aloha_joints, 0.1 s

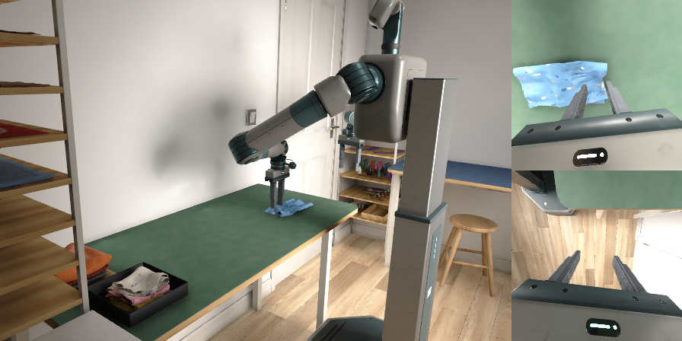R joints 78 82 -111 128 -113 65 -32, 368 -444 929, 0 1 -100, 99 -13 0, 79. L joints 55 24 -90 103 55 -83 82, 482 49 827, 0 -2 -100, -1 100 -2, 45. Torso joints 856. Base. Camera -464 1469 1396, 58 -78 -24, -80 -61 2
[0.958, 0.411, -1.564, 1.801, 0.966, -1.453, 1.429, 0.35, 1.357, 1.437, -1.941, 2.234, -1.973, 1.134, -0.551, 0.62, 0.856, 0.000, 0.000, 0.000]

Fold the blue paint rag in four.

[0.959, 0.406, -1.563, 1.798, 0.968, -1.456, 1.430, 0.38, 1.357, 1.437, -1.941, 2.234, -1.973, 1.135, -0.551, 0.62, 0.856, 0.000, 0.000, 0.000]
